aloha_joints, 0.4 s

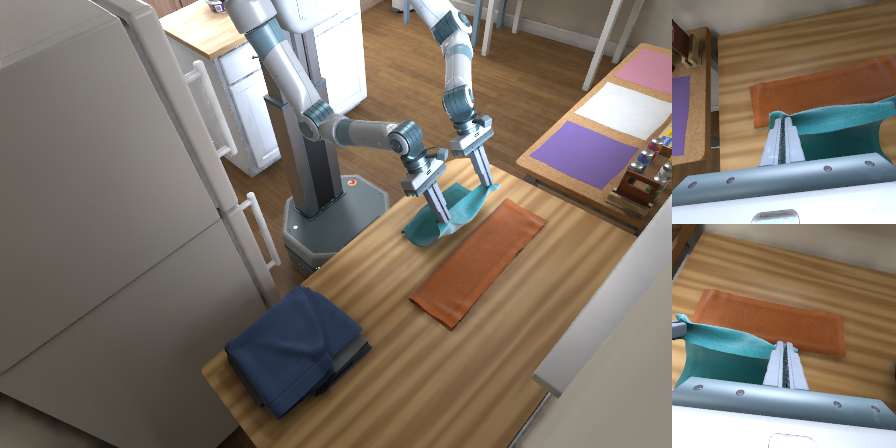R joints 24 -3 -4 85 -2 -78 1, 741 -176 941, 51 3 -86, 6 -100 0, 5. L joints 47 12 -67 75 21 -70 56, 742 30 927, 52 -3 -86, -6 -100 0, 5. Torso joints 945. Base. Camera 1173 -855 1882, -53 38 -76, 69 71 -12
[0.818, 0.207, -1.162, 1.309, 0.368, -1.218, 0.972, 0.04, 0.424, -0.059, -0.071, 1.482, -0.035, -1.363, 0.021, 0.04, 0.945, 0.000, 0.000, 0.000]

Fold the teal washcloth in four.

[0.825, 0.204, -1.158, 1.298, 0.371, -1.215, 0.966, 0.05, 0.430, -0.060, -0.074, 1.475, -0.039, -1.354, 0.022, 0.05, 0.945, 0.000, 0.000, 0.000]
